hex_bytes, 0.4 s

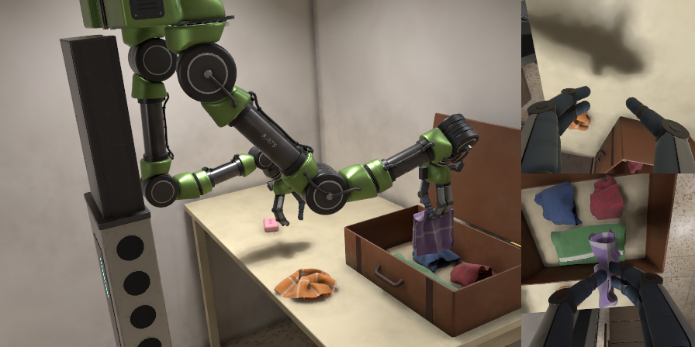R 401 557 1249, -1 100 0, 42 0 -91, 0, tips 0 -10 145, 12 7 147, -12 7 147. L 43 692 1601, 12 97 -23, 80 4 60, 50, tips 0 34 146, 12 -33 147, -12 -33 147. Base. Camera 815, -3 31 95, 100 9 0

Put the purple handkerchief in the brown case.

808814804800800800FFF8008008008008008008008008007FB80080180080880098F800800800800800800800800800800800800
